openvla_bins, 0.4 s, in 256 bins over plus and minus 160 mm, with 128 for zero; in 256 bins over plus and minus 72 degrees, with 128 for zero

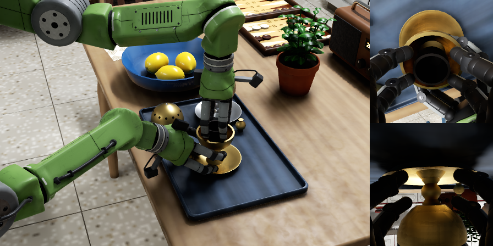R 53 67 1145, 70 22 68, -52 -50 70, 50, tips 18 -33 147, 18 33 147, -18 32 147, -18 -33 147. L 69 6 1113, 1 81 58, -18 57 -80, 40, tips 19 28 146, 18 -28 146, -18 -28 146, -18 29 146. Camera 754, -1 -82 -58

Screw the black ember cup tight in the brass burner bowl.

128 128 128 128 128 128 113 128 128 128 128 128 128 128 128 128 128 128 128 128 128 128 127 59 79 85 128 128 128 128 128 128 128 128 128 128 127 128
